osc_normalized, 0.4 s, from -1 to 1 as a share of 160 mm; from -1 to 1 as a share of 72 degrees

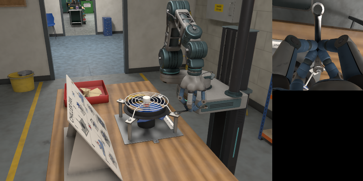R 247 289 116, 0 0 -100, 62 79 0, 8, tips 0 -13 155, 14 0 155, 0 13 156, -14 0 156. Base. Camera 723 1159 597, -23 -90 -38, -97 25 -1

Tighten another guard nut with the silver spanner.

[0.078, 0.294, -0.003, -0.003, -0.001, -0.489, 1.00, 0.000, 0.000, 0.000, 0.000, 0.000, 0.000, 0.000, 0.000, 0.000, 0.000, 0.000, 0.000, 0.000, 0.000, 0.000]
